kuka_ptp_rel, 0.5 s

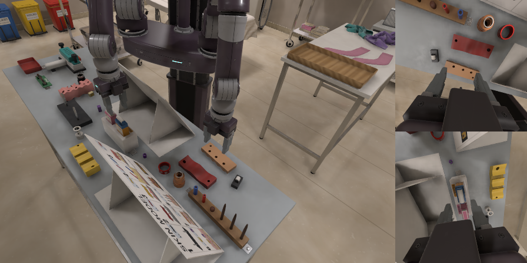R joints -23 25 26 97 1 31 -43, 417 -37 1071, 0 1 -100, 91 -42 0, 46. L joints 24 33 21 107 1 19 -42, 388 333 1024, 0 -1 -100, -29 -96 0, 66. Torso joints 872. Base. Camera 934 456 1611, -68 -24 -69, -38 92 6

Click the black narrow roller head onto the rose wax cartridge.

R: PTP_REL {A1 13.15, A2 -19.72, A3 0.31, A4 17.26, A5 0.61, A6 2.29, A7 -13.69}
L: PTP_REL {A1 4.43, A2 6.60, A3 -1.24, A4 -7.36, A5 -0.82, A6 2.12, A7 -1.85}
L: GRIP(41.0)
